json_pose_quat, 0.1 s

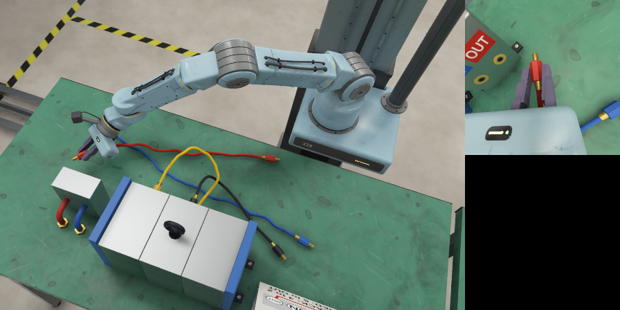R 510 -643 65, 66 -52 -55, -62 -78 0, 17. Base. Camera 965 -98 1069, -51 -13 -85, -34 94 6
{"arm": {"position": [0.510, -0.643, 0.065], "rotation": [0.154, 0.831, -0.290, 0.449], "gripper": 0.017}, "base": [0.000, 0.000, 0.000]}

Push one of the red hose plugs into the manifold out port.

{"arm": {"position": [0.520, -0.641, 0.063], "rotation": [0.107, 0.857, -0.203, 0.462], "gripper": 0.000}}
